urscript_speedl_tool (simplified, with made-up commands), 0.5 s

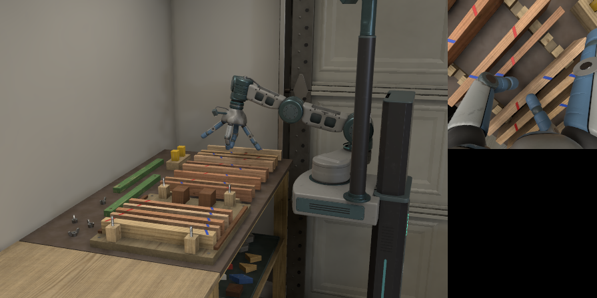R 18 557 2012, -18 98 -9, 30 14 94, 26, tips 0 -23 158, 124 0 138, 0 22 158, -124 0 138. Base. Camera 679, 0 27 96, 100 1 0

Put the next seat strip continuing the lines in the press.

speedl(in_tool([0.002, 0.139, -0.017, 0.05, 0.04, 0.00]), a=5)
rq_move(214)
set_thumb([0.000, 0.000, 0.000])
set_index([0.000, 0.000, 0.000])
set_middle([0.000, 0.000, 0.000])
set_ring([0.000, 0.000, 0.000])
set_base([0.000, 0.000, 0.000])
